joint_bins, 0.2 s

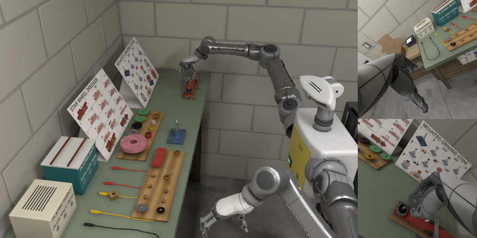R joints 71 108 -76 77 112 -52 -6, 531 -778 125, 1 0 -100, 99 -17 1, 40, tips 14 22 134, 26 79 135, 7 78 135, -11 47 61. L joints 18 89 21 138 89 -93 52, 461 400 202, 0 0 -100, -100 0 0, 104, tips 9 10 133, 25 -112 135, 7 -113 135, -11 -113 131. Torso joints 615. Base. Camera 610 1180 1083, -1 -85 -53, -100 2 0

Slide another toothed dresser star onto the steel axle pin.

125 128 126 128 131 132 126 63 128 128 128 128 128 128 128 128 128 128 128 128 128 128 128 128 128 128 128 255 128 128 128 128 128 128 128 128 128 128 128 128 128 128 128 128
